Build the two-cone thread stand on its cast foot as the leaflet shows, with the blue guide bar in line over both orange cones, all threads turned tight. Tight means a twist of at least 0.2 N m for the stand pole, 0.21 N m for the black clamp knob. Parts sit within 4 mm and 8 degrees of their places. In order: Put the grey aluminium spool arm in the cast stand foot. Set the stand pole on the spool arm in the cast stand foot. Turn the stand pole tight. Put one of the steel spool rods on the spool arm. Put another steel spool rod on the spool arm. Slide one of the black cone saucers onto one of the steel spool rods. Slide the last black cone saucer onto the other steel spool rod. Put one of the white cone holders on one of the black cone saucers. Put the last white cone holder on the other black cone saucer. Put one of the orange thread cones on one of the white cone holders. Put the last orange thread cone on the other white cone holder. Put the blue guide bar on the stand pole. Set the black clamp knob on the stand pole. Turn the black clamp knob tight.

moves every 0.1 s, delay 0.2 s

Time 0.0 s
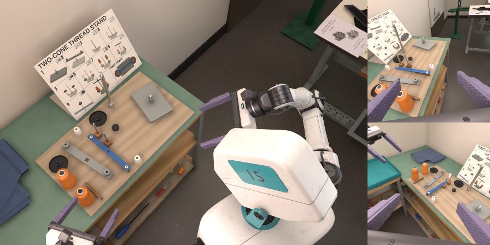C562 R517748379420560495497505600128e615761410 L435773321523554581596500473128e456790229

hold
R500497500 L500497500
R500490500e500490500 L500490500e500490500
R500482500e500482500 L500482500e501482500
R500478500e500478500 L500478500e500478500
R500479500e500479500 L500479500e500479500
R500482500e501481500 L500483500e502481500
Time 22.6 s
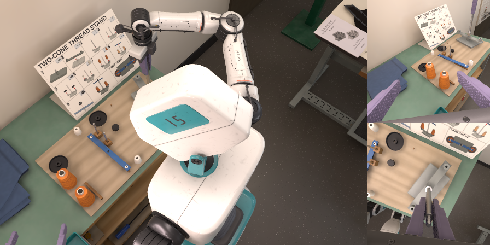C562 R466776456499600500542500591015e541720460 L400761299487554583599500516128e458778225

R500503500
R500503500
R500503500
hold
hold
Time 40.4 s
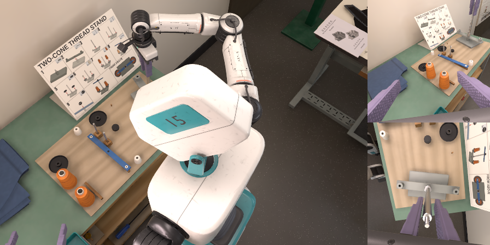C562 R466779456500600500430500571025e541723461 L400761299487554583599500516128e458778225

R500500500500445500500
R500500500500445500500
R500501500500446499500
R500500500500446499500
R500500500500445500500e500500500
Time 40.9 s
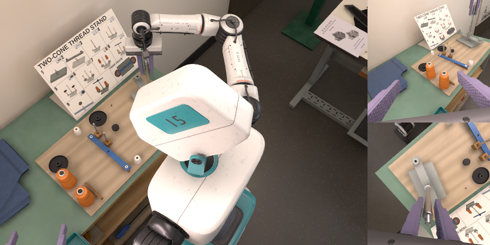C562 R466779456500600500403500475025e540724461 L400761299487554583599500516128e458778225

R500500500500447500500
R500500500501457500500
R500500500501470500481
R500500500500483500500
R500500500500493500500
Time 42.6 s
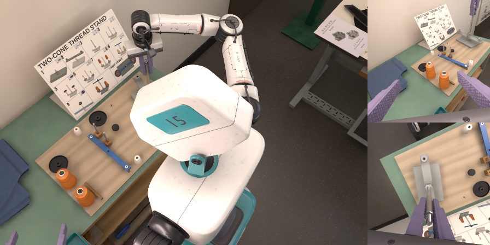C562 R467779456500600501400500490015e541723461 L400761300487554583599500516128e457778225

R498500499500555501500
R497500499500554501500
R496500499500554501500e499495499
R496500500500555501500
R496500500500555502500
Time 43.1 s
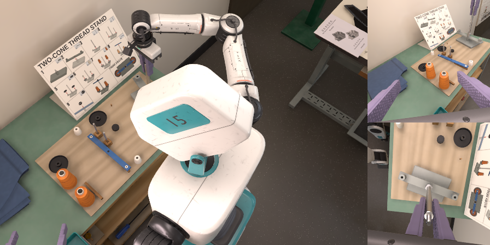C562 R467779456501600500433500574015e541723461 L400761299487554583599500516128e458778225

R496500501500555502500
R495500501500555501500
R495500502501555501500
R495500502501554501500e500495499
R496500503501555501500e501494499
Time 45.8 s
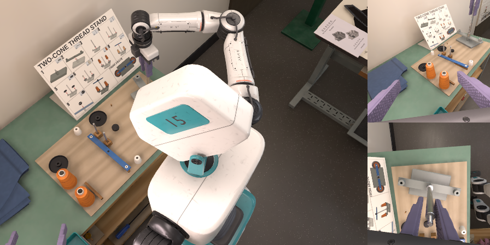C562 R466779456500600500571500430025e541718460 L400761299487554583599500516128e458778225

R500500500501445500500
R500500500501445500500e500500500
R500500500500445500500
R500500500500446500500
R500501500500446500500
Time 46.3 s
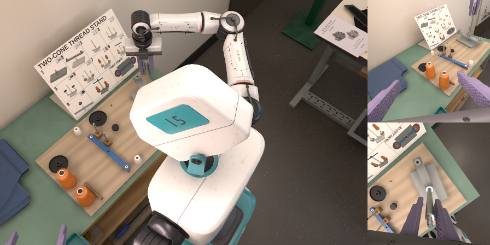C562 R466779456499600500599500516025e541719460 L400761299487554583599500516128e458778225

R500500500501445500500
R500500500501445500500e500500500
R500500500500445499500
R500499500500446500500
R500500500500446500500
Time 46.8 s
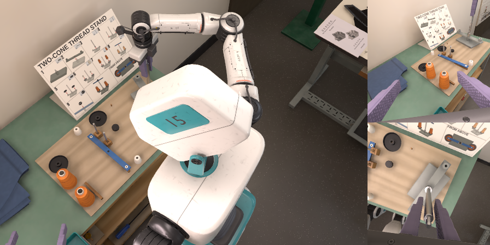C562 R466779456500600500526500597025e541721460 L400761299487554583599500516128e458778225

R500500500500445500500
R500501500500445500500e499500500
R500500500500446500500
R500499500500446500500
R500500500501445499500
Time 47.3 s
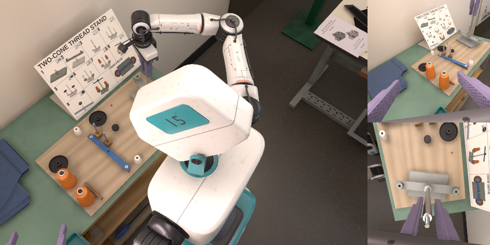C562 R466779456499600500430500571025e541722461 L400761299487554583599500516128e458778225

R500500500501445500500
R500500500500445500500e500500500
R500500500500446499500
R500500500500446499500
R500501500500445500500
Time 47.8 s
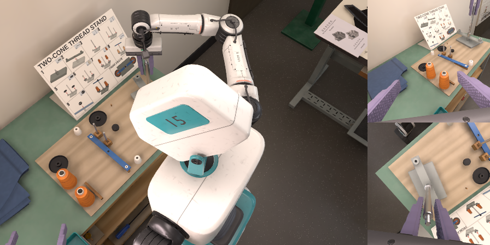C562 R466779456500600500403500475025e540723461 L400761299487554583599500516128e458778225

R500500500500447500500
R500500500500457500500
R500500500500468500481e501499500
R500500500501482500500
R500500500501493500500
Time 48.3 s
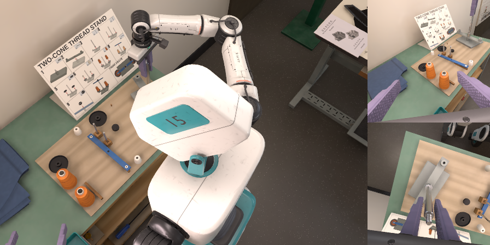C562 R466779456500600500452500412025e540725461 L400761299487554583599500516128e457778225

R500500500500498500500
hold
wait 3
R500500500500523500500
R500500500500547500500
R500500500500554500500
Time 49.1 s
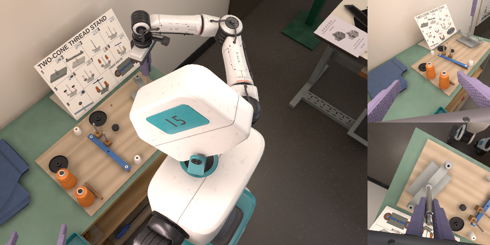C562 R466779456500600500459500409015e540724461 L400761299487554583599500516128e458778225

R500500500500554500500e499495499
R499500499500555500500
R499500499500555501500
R498500499500554501500
R498500499500554501500
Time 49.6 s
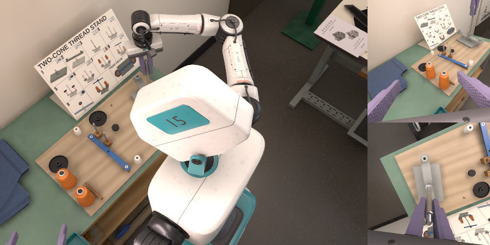C562 R467779456500600501402500479015e541723461 L400761299487554583599500516128e457779225

R498500499500555501500e502497500
R497500499500555501500
R496500499500554501500
R496500500500554501500
R496500500500555502500e500495499
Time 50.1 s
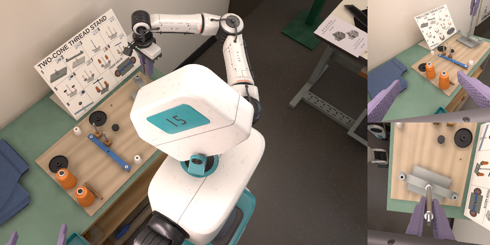C562 R467779456501600500440500580015e541722461 L400761299487554583599500516128e458778225

R496500501500555502500
R496500501500555501500
R495500502501555501500
R495500502501555501500
R496500503501555501500
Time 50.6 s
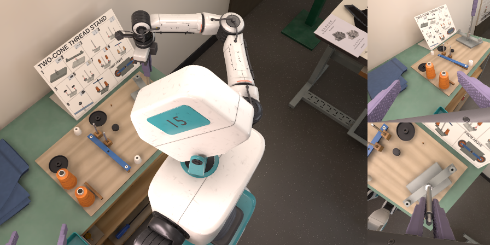C562 R467779456501600500530500596015e541721460 L400761299487554583599500516128e457778225

R496500503501555501500e500494499
R496500503501555501500
R497500503501555501500
R497500504501555500500
R498500504501555500500
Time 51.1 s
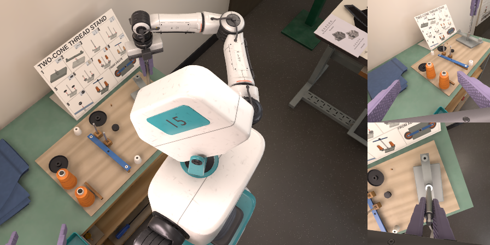C562 R467779455500600499599500512015e541719460 L400761299487554583599500516128e457778225

R498500504501553500500
R499500504501544500500
R499500503501533500510e500495499
R499500503501519500500
R500500503501508500500
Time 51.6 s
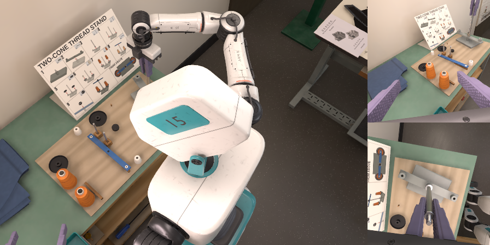C562 R466779455500600499569500428015e541718460 L400761299487554583599500516128e457778225

hold
hold
R500500500
hold
hold
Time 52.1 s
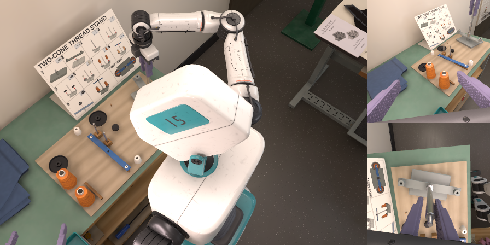C562 R466779456500600500559500420025e541718460 L400761299487554583599500516128e457778225

hold
R500500500500477500500
R500500500500454500500
R500500500500446500500
R500500500500445500500
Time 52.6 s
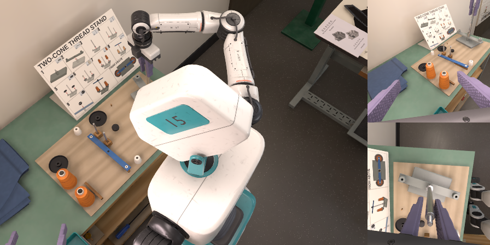C562 R466779456500600500583500445025e541719460 L400761299487554583599500516128e457778225

R500500500501445499500e499500500
R500500500501445500500
R500500500500445500500
R500500500500446500500
R499500500500446500500
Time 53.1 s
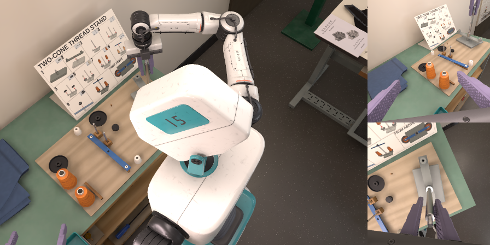C562 R466779456500600500589500545025e541720460 L400761299487554583599500516128e458778225

R500500500500445500500e500500500
R500500500500445500500
R500500500500446500500
R500500500500446500500
R500500500500445500500
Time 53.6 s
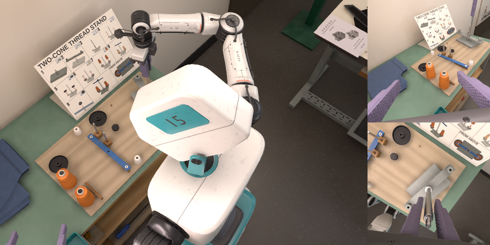C562 R466779456500600500517500599025e541721460 L400761299487554583599499516128e458778225

R501500500501445500500e500500500
R500500500501446500500
R500500500500446500500
R500500500500445499500
R500500500500445499500
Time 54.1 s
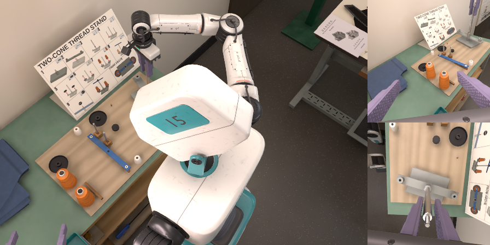C562 R466779456499600500417499556025e541723461 L400761299487554583599500516128e457778225

R500500500500445500500e500499500
R500500500500446500500
R500500500500446500500
R500501500500445500500
R500500500501447500500
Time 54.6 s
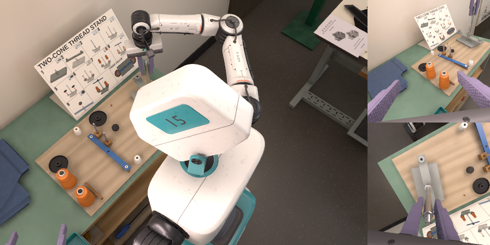C562 R466779456500600500410500457025e541724461 L400761299487554583599500516128e458778225

R500500500501456500500
R500500500500467499481e500499500
R500500500500481499500
R500500500500492500500
R500500500
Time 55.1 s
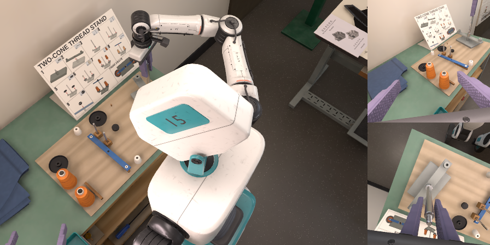C562 R466779456500600500460500408025e540725461 L400761299487554583599500516128e458778225

hold
hold
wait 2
R500500500500523500500
R500500500500546500500
R500500500500554500500
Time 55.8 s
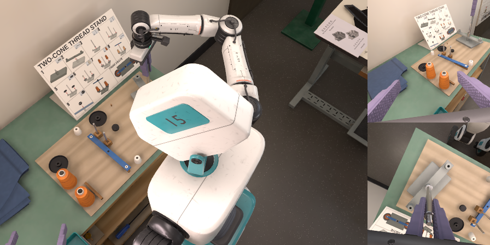C562 R466779456500600500451500413015e540724461 L400761299487554583599500516128e458778225

R499500500500555500500e500495499
R499500500500555500500
R499500499500554500500
R498500499500554501500
R498500499500555501500
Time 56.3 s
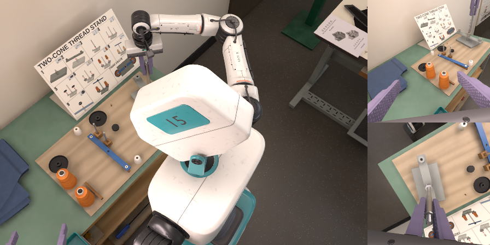C562 R467779456500600500400500499015e541723461 L400761299487554583599500516128e457778225

R498500499500555501500
R497500499500553501500e499494499
R497500500500546501500
R496500500500538501500
R496500500500536501500
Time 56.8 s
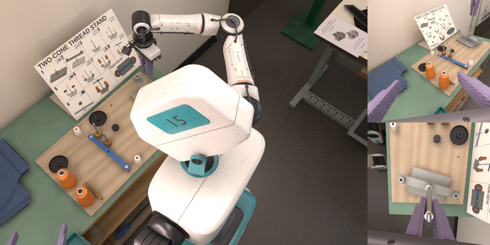C562 R467779456500600500444500583015e541722460 L400761299487554583599500516128e457778225

R496500500500538501500
R497500501500537501500
R498500501500533500500
R498500501500523500500
R499500501500513500500
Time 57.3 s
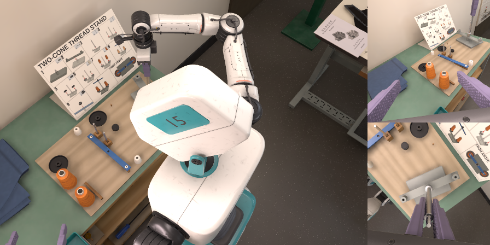C562 R466779456500600500501500600016e541722460 L400761299487554583599500516128e457778225

R499500501500508500500
R499500501500507500500
R500500501500507500500
R500500501500506500500
hold
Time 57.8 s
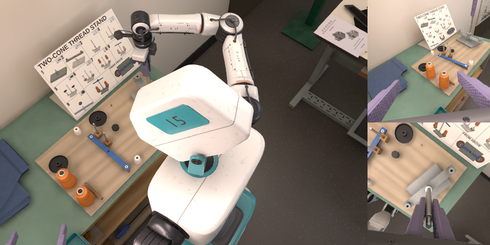C562 R466779456500600500523500597016e541722460 L400761299487554583599500516128e457778225

R500500501500502500500
hold
hold
R500500501500500500521
hold
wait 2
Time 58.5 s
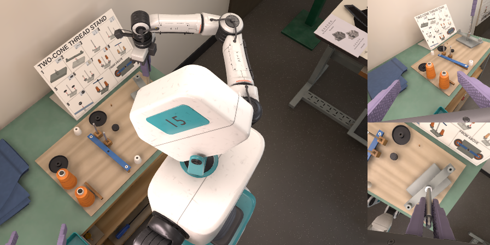C562 R466779456500600500528500596015e541722460 L400761299487554583599500516128e457778225

hold
hold
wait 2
R490498502
R479496503501500501500
R471499497501496504500
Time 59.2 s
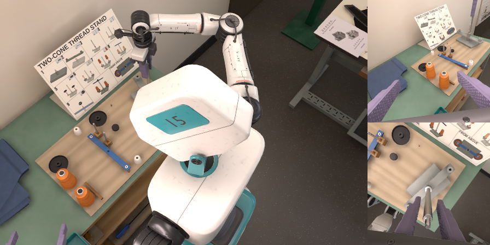C562 R466779456500600500528500596036e541722460 L400761299487554583599500516128e457778225

R467503490502491507500e485499497
R468506482503489510500e491499498
R470509475502489512500
R472511469502490514500
R474512465501491515500
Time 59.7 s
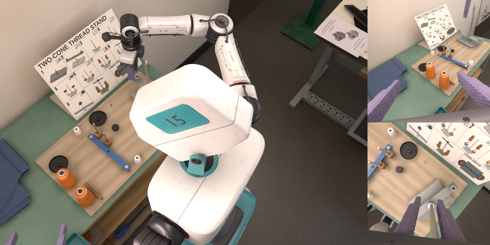C562 R449780451488599502515499599036e532722459 L400761299487554583599500516128e458778225

R478515463501492516500
R481516463501493516500
R485517463500494516500
R488518464499494517500
R490519467498493516500
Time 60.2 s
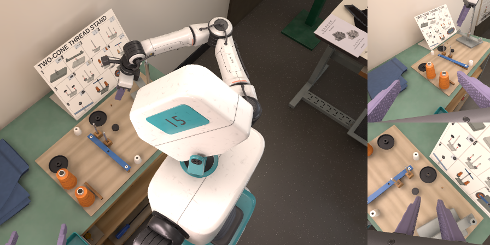C562 R437788431460592501500499600036e533728460 L400761299487554583599499516128e457778225

R491519470498492515500e508516502
R491519473498490514500
R491519475498489514500
R491519478497489513500
R491518481497489512500
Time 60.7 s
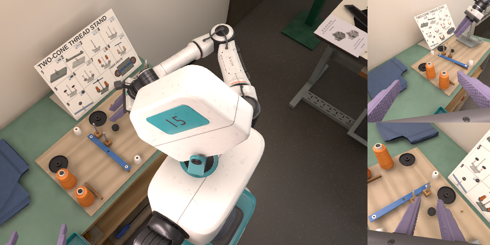C562 R432798415439578492486500599036e537736461 L400761299487554583599500516128e457778225

R491517485497489511500
R491514488497491509500
R495508493498495506500
hold
hold
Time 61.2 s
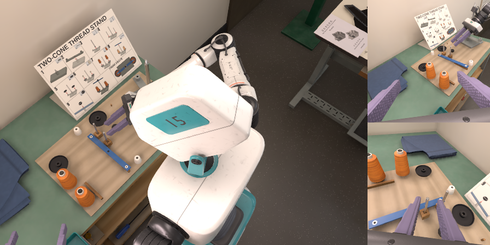C562 R427808405426562473466500594036e539747460 L400761299487554583599500516128e457778225

hold
hold
Re502505499
Re505515497
Re507523495
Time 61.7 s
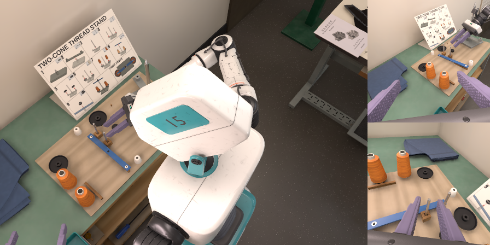C562 R427807405426561473465500594036e540749460 L400761299487554583599499516128e457778225

Re507527493
Re507525493
Re506524492
Re505524491
Re505526489
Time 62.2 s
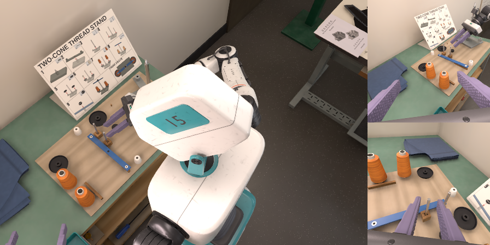C562 R427808405426561473466500594036e544762457 L400761299487554583599499516128e458778225

Re504527487
R499500499500500500500e503528485
Re502528483
Re502529481
Re501529479
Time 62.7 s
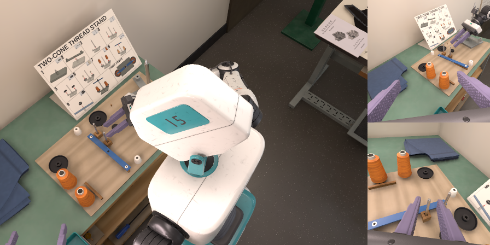C562 R426808405426561473465500594036e546776449 L400761299487554583599500516128e458778225

Re500528478
R500500500e500519484
Re500507493
hold
R500500501
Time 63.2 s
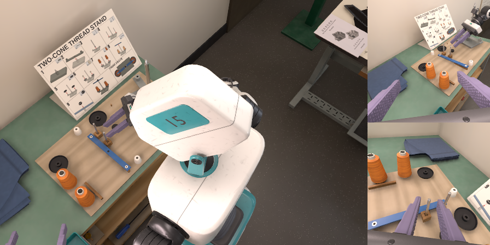C562 R427808405426561473465500594036e547787441 L400761299487554583599500516128e457778225

hold
R499501500
R495508498
R491516497500499500500
R489519496
R490518496
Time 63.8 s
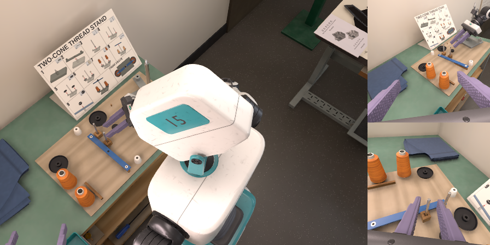C562 R426809405426561473466500594036e546788440 L400761299487554583599500516128e458778225

R492515497
R494511498
R497506499
R499502500
hold
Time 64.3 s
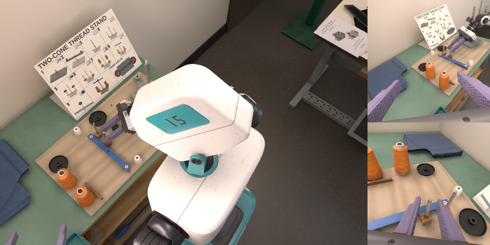C562 R420818403426561472465500594036e543791437 L400761299487554583599500516128e458778225

R500499500500500500464
hold
hold
hold
hold
hold
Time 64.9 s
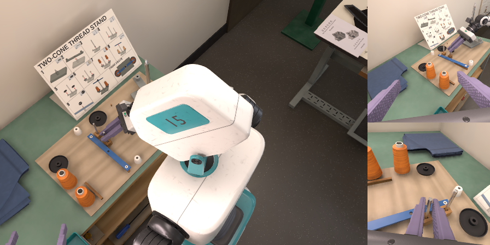C562 R420818403426561472465500594007e543791437 L400761299487554583599500516128e458778225

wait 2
R500491500
R500481500
R500471502
R500465504500501500500
R501459510500503500500
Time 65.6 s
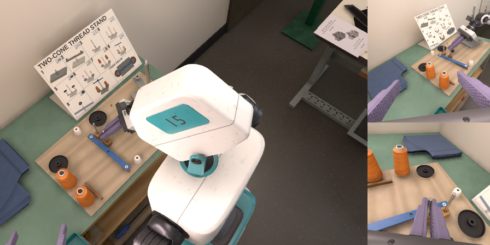C562 R420813403426561472465500594007e541789438 L400761299487554583599500516128e458778225

R502455517500504500500
R505454523500504499500
R507455527500503499500
R509457531500503500500
R511460534
